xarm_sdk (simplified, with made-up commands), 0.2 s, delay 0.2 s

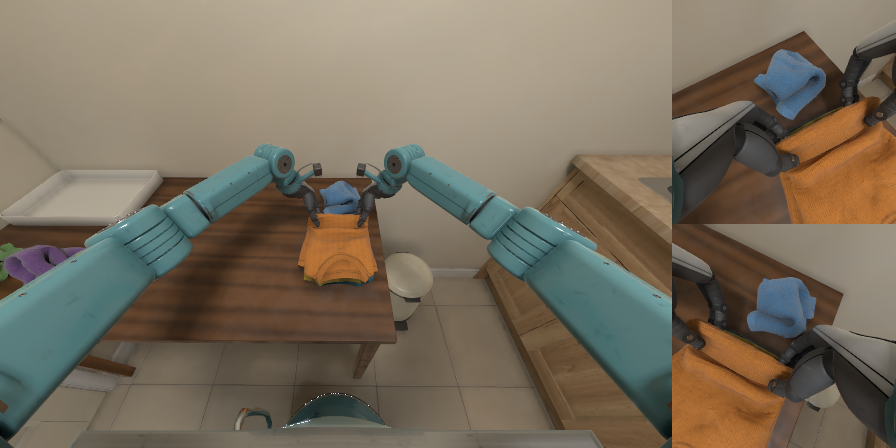R 593 -72 865, -44 34 -83, 88 0 -47, 18, tips 16 30 124, 21 64 125, 4 64 125. L 593 55 865, -44 -34 -83, -88 0 47, 15, tips 16 -32 124, 21 -62 125, 3 -62 125. Base. Head 0 49. Camera 149 0 1353, 66 0 -75, 0 -100 0
right.set_servo_cartesian([592.7, -71.7, 865.0, -150.6, -17.7, 80.1])
right.set_gripper_position(163)
right.move_thumb(15.7, 30.3, 124.1)
right.move_index(21.3, 64.0, 125.1)
right.move_middle(4.2, 63.6, 125.1)
left.set_servo_cartesian([593.3, 55.5, 865.0, 150.5, -17.8, -80.4])
left.set_gripper_position(137)
left.move_thumb(15.6, -32.0, 124.4)
left.move_index(21.2, -62.4, 124.8)
left.move_middle(3.3, -62.5, 125.0)
base.move(0.0, 0.0, 0.0)
head.move(0.0, 48.7)

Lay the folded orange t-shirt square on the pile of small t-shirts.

right.set_servo_cartesian([591.6, -71.9, 867.4, -153.0, -18.0, 80.8])
right.set_gripper_position(323)
right.move_thumb(15.4, 19.2, 124.1)
right.move_index(21.3, 74.4, 125.2)
right.move_middle(4.1, 74.0, 125.1)
left.set_servo_cartesian([592.2, 54.7, 867.5, 152.9, -18.1, -81.1])
left.set_gripper_position(306)
left.move_thumb(14.7, -20.5, 123.7)
left.move_index(21.2, -73.5, 124.9)
left.move_middle(3.9, -73.5, 125.0)
base.move(-0.1, 0.1, 0.0)
head.move(0.1, 48.7)
